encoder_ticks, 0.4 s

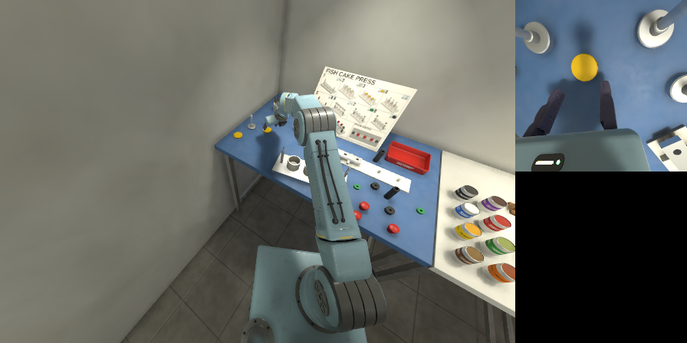R joints -14 60 -4 56 10 46 133, 794 200 55, 38 27 -89, 56 -83 -1, 58. Torso joints 507. Camera 15 195 637, 61 8 -79, 13 -99 0
1883,2734,1998,2690,2162,2572,3567,58,507

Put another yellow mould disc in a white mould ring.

1849,2792,1951,2595,2166,2578,3657,58,507
